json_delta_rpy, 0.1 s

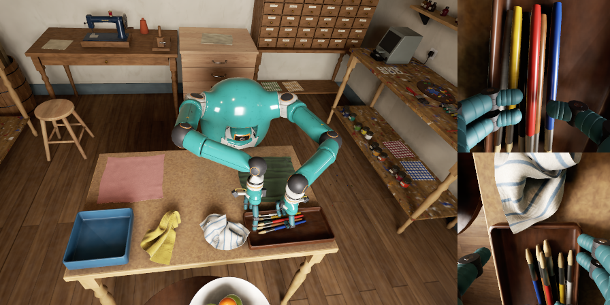R 618 -34 90, 24 0 -97, -97 1 -24, 101, tips 0 -59 145, 12 58 146, -12 58 146. L 609 113 32, 0 -1 -100, 99 13 0, 24, tips 0 21 129, 12 -19 131, -12 -20 131. Base. Camera 1189 -264 1000, -71 14 -69, 13 99 7

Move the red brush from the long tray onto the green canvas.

{"left": {"position": {"x": -0.3, "y": -0.2, "z": -2.0}, "grip": 0.18}}
